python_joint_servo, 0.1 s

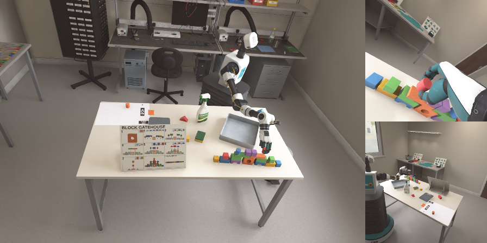R joints 65 30 52 -8 -66 32, 660 -612 139, 16 -18 -97, 62 -75 25, 28, tips 15 23 124, 24 67 125, 7 66 125, -10 43 56, -22 42 51. Torso joints 226. Base. Camera 871 -1894 1256, -45 63 -63, 76 64 10
arm.servo_j([1.138, 0.528, 0.899, -0.146, -1.151, 0.551])
arm.gripper.move(0.028)
arm.move_thumb(0.015, 0.023, 0.124)
arm.move_index(0.024, 0.067, 0.125)
arm.move_middle(0.007, 0.066, 0.125)
arm.move_ring(-0.010, 0.043, 0.056)
arm.move_little(-0.022, 0.042, 0.051)
torso.move(0.226)
base.move(0.000, 0.000, 0.000)

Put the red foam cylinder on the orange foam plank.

arm.servo_j([1.124, 0.528, 0.898, -0.144, -1.139, 0.559])
arm.gripper.move(0.013)
arm.move_thumb(0.016, 0.036, 0.122)
arm.move_index(0.023, 0.060, 0.124)
arm.move_middle(0.006, 0.061, 0.123)
arm.move_little(-0.021, 0.041, 0.051)
base.move(0.000, 0.000, 0.001)
